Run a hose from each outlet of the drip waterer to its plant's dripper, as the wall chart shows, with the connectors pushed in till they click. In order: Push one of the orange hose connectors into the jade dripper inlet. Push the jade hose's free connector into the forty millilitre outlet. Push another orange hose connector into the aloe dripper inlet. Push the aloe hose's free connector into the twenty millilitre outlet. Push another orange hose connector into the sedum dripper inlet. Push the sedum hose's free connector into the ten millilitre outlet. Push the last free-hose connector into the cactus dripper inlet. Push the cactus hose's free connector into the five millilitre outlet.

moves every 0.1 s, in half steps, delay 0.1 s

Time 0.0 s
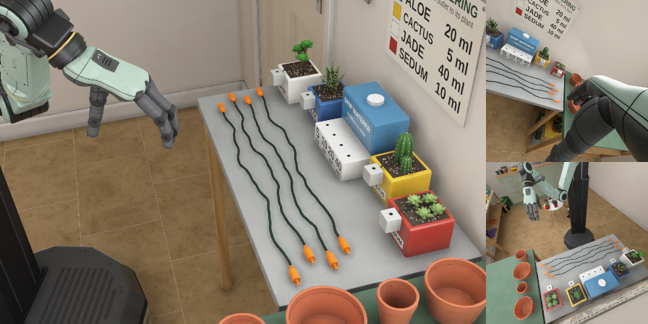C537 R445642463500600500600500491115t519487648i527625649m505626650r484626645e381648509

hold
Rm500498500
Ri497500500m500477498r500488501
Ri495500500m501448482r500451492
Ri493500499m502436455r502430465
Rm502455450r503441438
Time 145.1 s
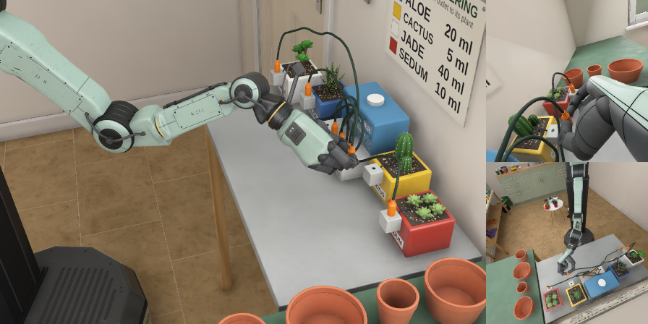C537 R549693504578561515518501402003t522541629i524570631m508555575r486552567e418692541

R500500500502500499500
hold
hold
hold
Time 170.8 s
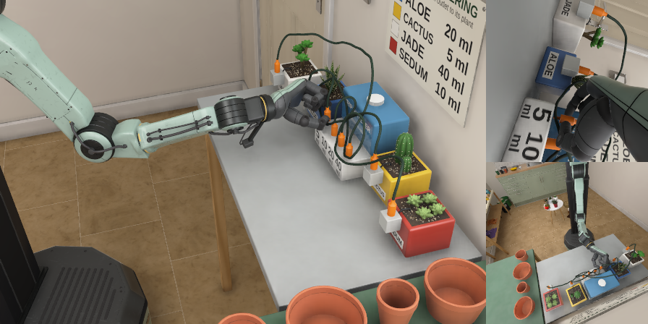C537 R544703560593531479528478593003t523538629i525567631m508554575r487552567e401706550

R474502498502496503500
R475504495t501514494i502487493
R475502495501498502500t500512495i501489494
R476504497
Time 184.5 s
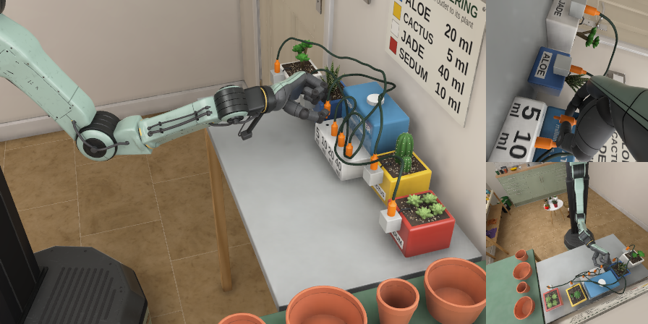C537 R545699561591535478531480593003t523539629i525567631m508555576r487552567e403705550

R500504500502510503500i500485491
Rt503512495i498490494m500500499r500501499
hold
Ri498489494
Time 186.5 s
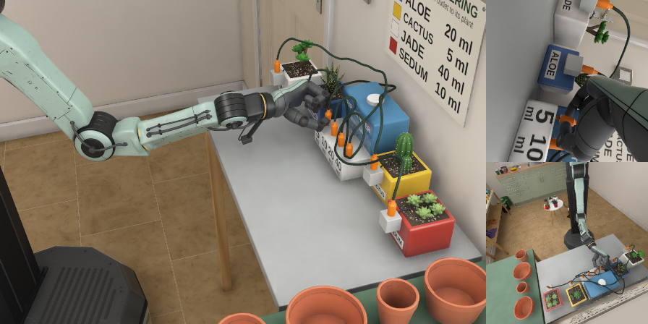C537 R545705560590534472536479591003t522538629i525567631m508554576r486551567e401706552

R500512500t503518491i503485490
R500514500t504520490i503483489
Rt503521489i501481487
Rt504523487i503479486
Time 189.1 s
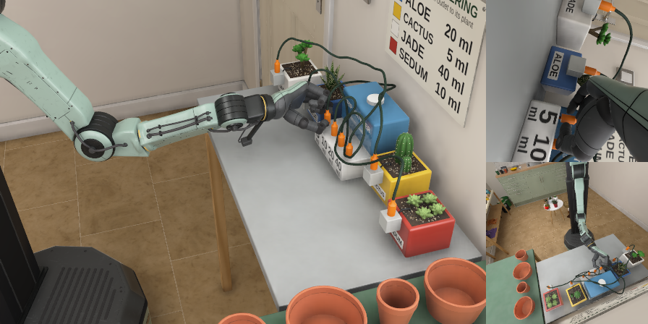C537 R545706560590535474534482592010t522536629i523577631m508553589r487548579e401706551

R502498499488484515500
R502496499487480516500
R502498499486478519500
R502496499486480519500
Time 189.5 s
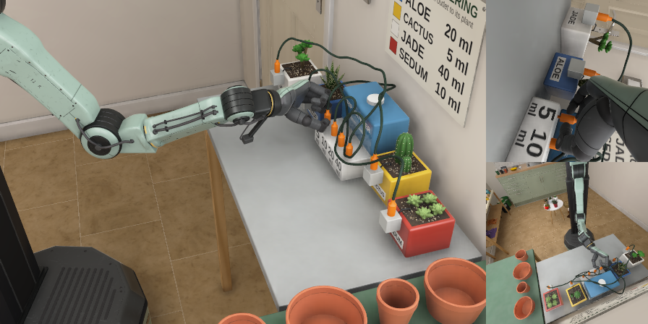C537 R545706560589543482523493597010t522536629i523577631m508553589r487548579e406703549

R502496499488482518500t500501500i500498500
R502498499490486514500t500504500i501495500
R502498499492490510500
R500500500497494507500i501495500
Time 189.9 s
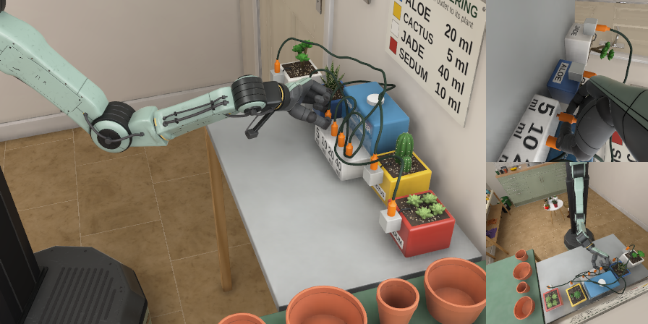C537 R546706560585551488511503599006t522538629i524574631m508553589r487548579e414696547

Rt500502500i499500500
R500500500500500500500i500501500
Rt501502498i501495498m500500499
Rt502510494i503486493m500500497r500501497
Rt502517490i504479489m500499496r500500496
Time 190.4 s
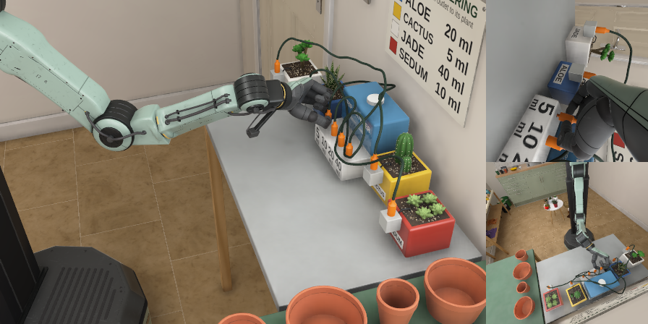C537 R545706560584553490510504599003t522540629i524573631m508553589r487548579e416695546

Rt502519489i504479488m500500496
Rt502519490m500500496r500500497
Rm500500496r500500497
Rt502520490i504480488m500500496r500500497
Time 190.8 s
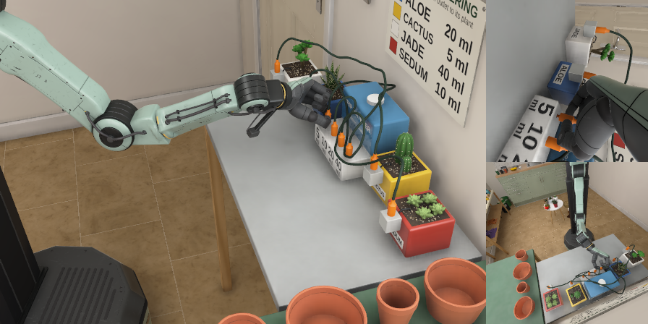C537 R546706561584553490510504599000t523542628i524569630m508553584r487549575e416695547

Rm500500496r500501497
Rm500500496r500501497
hold
Rm500501497r500501497
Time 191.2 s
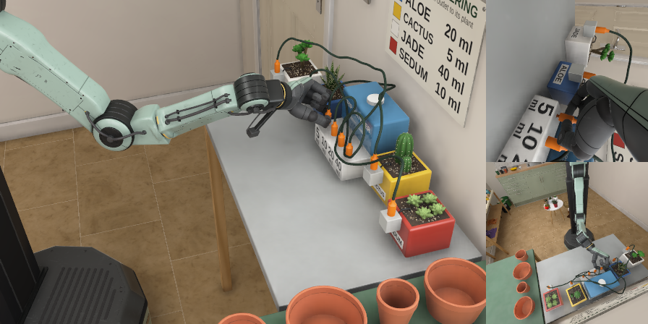C537 R546706561584553490510504599000t522542628i525570630m508553579r487549571e416695547

hold
hold
R501504497505500497500r500502499
R499508496513500494500
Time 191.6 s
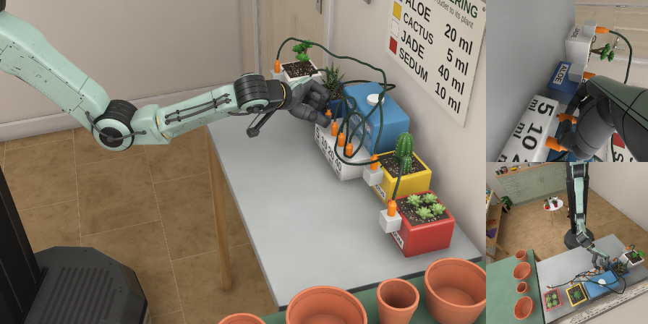C537 R546706561584553490510504599001t522542628i525570630m508554576r487550568e416695547

R498510494
R499512496
R501516497502500499500
R499518496503500501500
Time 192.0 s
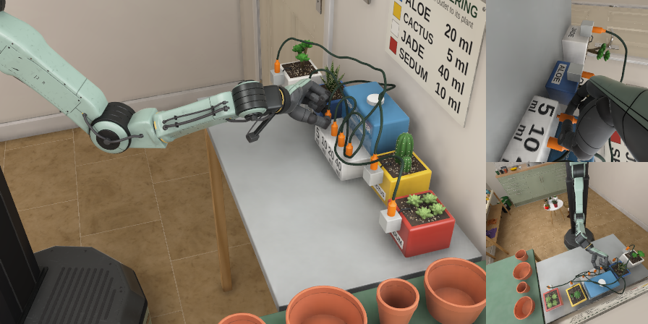C537 R545706561586550493510498600000t521542628i525570630m508554576r487552567e414696546

R501520494504500502500
R501522494506500501500
R500524493506500501500
R500526493506500501500
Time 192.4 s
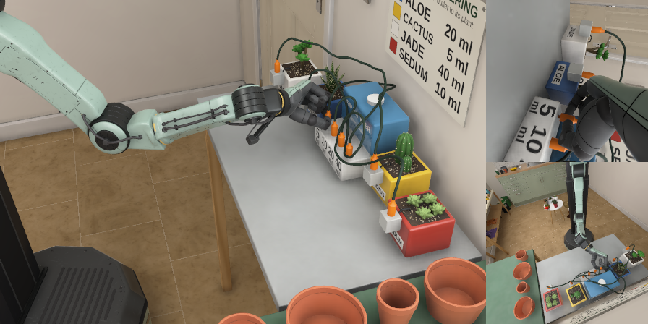C537 R545707561586550494510494599000t520542628i525570630m508554576r487552567e414697545

R501528494
R501528494503500501500
hold
hold
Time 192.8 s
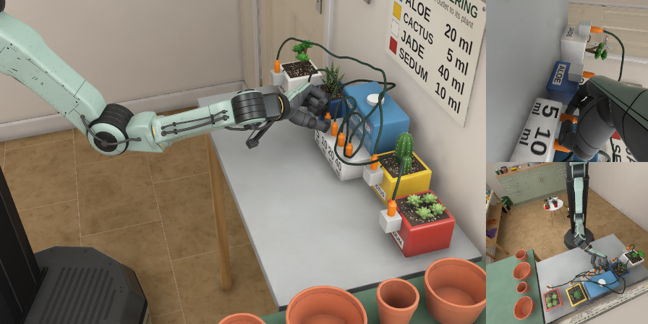C537 R545708560587550496510491599000t520543628i525570630m508554576r487552567e413697545

R503510498491500504500t504514492i503484491
R503498501485500503500t501505498i501494498
R503496501488498501500t499500500i500500501
Rt499500499i500501500
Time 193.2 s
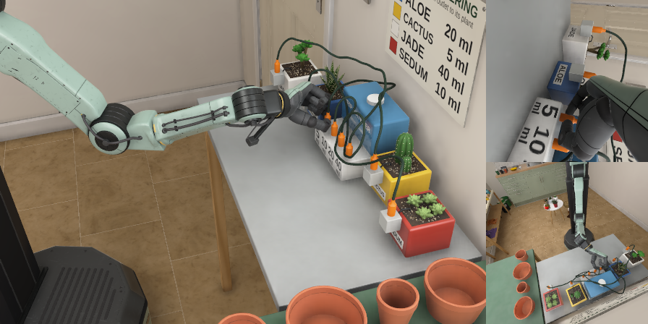C537 R545708560586551493510496599001t521542628i524570630m508554576r487552568e413697546

Rt499500500i500501500
Rt499499499
Rt499497500i500502500
Rt500495500i499505499m500499504r500498503
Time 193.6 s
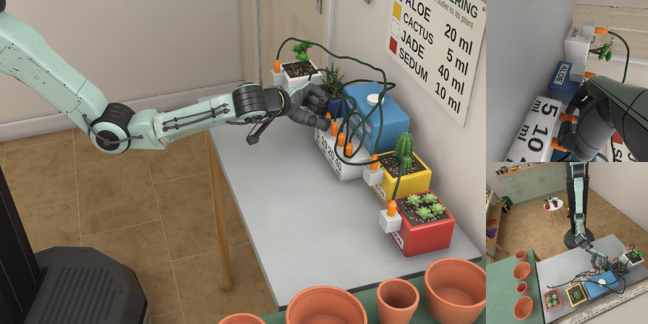C537 R545708560586550493509498600004t520540628i524572631m508554576r487552568e414697546

Rt501495501i499506500m500499508r500497507
Rt502498501i499505500m500498509r500497508
Rm499500507r500499507
Ri499503500m499500505r500499505
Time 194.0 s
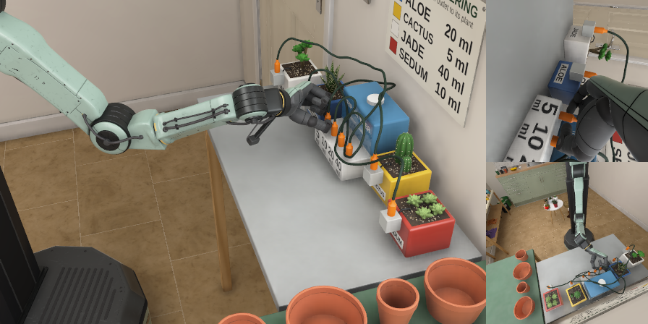C537 R546707560586550493509498600010t521535628i524577630m508552584r487549574e414696545

Rr500500504
Rm500500502r500500503
Ri499501501
hold
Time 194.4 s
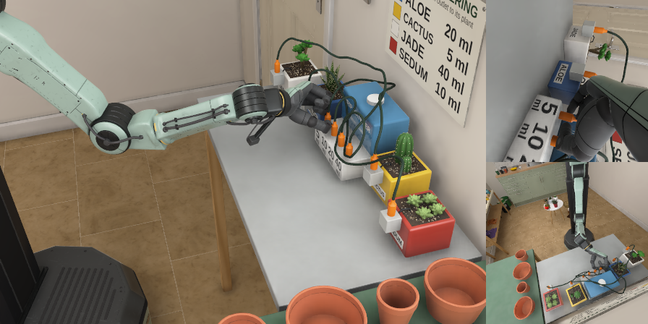C537 R546707560586550493509498600010t522536629i523578630m508552589r487548580e414696545

Rr500500501
R496500505i499500500
R486494504t500497500i499503500m500500501
R473484503t500494500i499507499
R460474501t500491502i499508500r500500499
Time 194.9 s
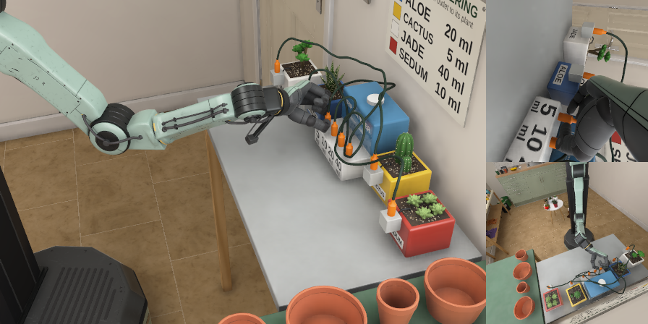C537 R544707560586550493509498600011t522535629i523579631m508552589r487548581e413697546

R445462493t500493501i499505500
R433454487t501496500
R427446484t500499499
R422442480t500500499
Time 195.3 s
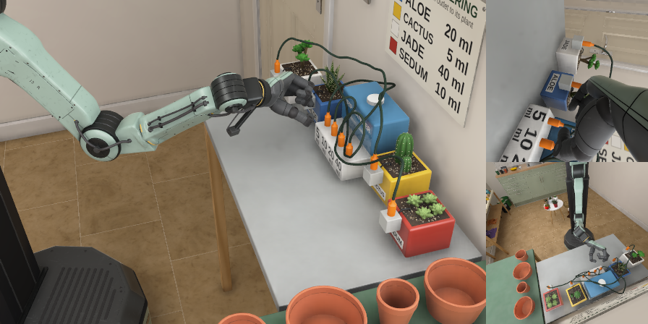C537 R532699559586550493509498600023t522527630i522586631m508552590r487548580e406702545

R426444480
R436452483
R455464487
R470476491
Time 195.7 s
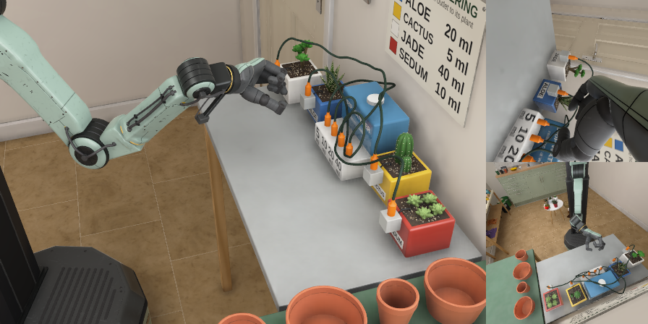C537 R515686555586550493509498600023t522527629i522586631m508552590r487548580e399706543

hold
R497498499
hold
hold
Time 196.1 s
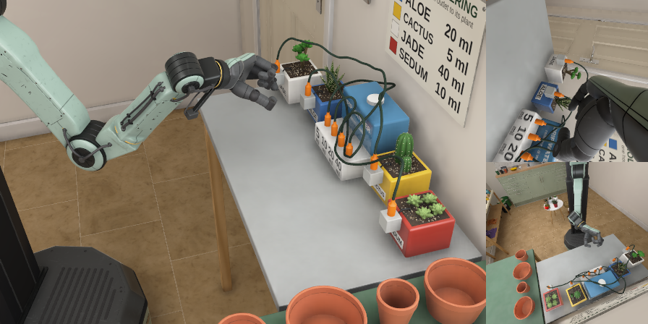C537 R512684554586550493509498600023t522527629i522586631m508552590r487548580e399706543

hold
hold
hold
hold
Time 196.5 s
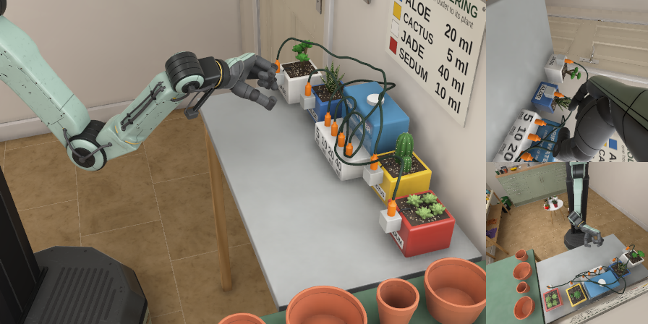C537 R512684554586550493509498600023t522527629i522586631m508552590r487548580e399706543

hold
hold
hold
hold
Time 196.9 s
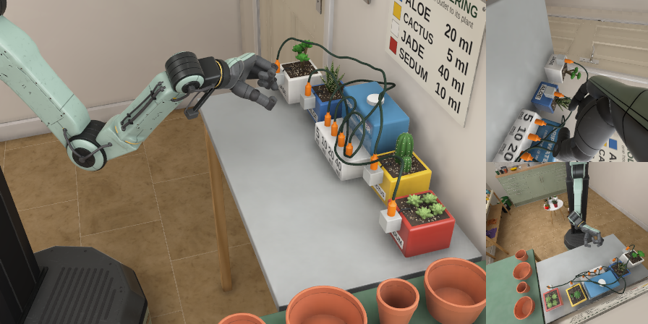C537 R512684554586550493509498600023t522527629i522586631m508552590r487548580e399706543

done
